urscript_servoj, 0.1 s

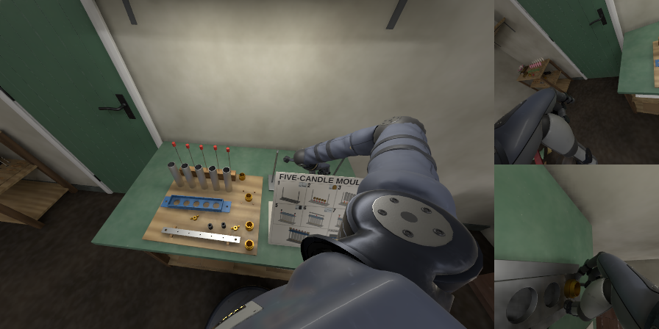R joints 76 74 -124 85 51 -76 101, 322 -629 36, -49 -11 -87, 22 -98 0, 26, tips 15 19 124, 15 75 125, 6 44 69, -10 40 62, -22 40 56. L joints 1 79 45 114 86 -102 16, 390 470 463, 0 0 -100, -100 0 0, 72, tips 15 12 123, 16 -105 124, 6 -43 74, -10 -40 66, -22 -39 60. Torso joints 758. Base. Head -35 47. Camera 116 -46 689, 56 -39 -73, -57 -82 0
servoj([1.3249, 1.2869, -2.1584, 1.4901, 0.8982, -1.3347, 1.7605]) # right
rq_move(186) # right
set_thumb([0.015, 0.019, 0.124]) # right
set_index([0.015, 0.075, 0.125]) # right
set_middle([0.006, 0.044, 0.069]) # right
set_ring([-0.010, 0.040, 0.062]) # right
set_little([-0.022, 0.040, 0.056]) # right
servoj([0.0194, 1.3813, 0.7896, 1.9899, 1.4924, -1.7732, 0.2874]) # left
rq_move(65) # left
set_thumb([0.015, 0.012, 0.123]) # left
set_index([0.016, -0.105, 0.124]) # left
set_middle([0.006, -0.043, 0.074]) # left
set_ring([-0.010, -0.040, 0.066]) # left
set_little([-0.022, -0.039, 0.060]) # left
set_torso([0.758])
set_base([0.000, 0.000, 0.0000])
set_head([-0.6090, 0.8196])

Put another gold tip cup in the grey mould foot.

servoj([1.3399, 1.3039, -2.1528, 1.5102, 0.8904, -1.3504, 1.7484]) # right
rq_move(185) # right
set_thumb([0.014, 0.019, 0.124]) # right
set_middle([0.006, 0.044, 0.073]) # right
set_ring([-0.010, 0.040, 0.064]) # right
set_little([-0.021, 0.039, 0.058]) # right
set_index([0.016, -0.106, 0.124]) # left
set_base([0.000, 0.000, -0.0001])
